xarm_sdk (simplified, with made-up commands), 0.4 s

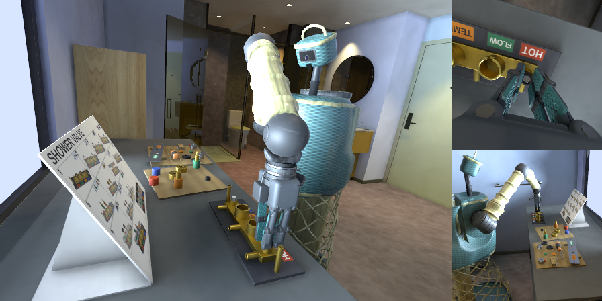R 780 224 62, 0 0 -100, 51 86 0, 19. Base. Camera 1194 411 364, -75 -61 -25, -65 76 9
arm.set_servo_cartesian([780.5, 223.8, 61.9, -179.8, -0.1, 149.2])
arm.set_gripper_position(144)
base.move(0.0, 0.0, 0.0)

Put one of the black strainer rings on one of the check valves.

arm.set_servo_cartesian([780.5, 223.7, 61.7, -179.8, -0.1, 149.2])
arm.set_gripper_position(258)
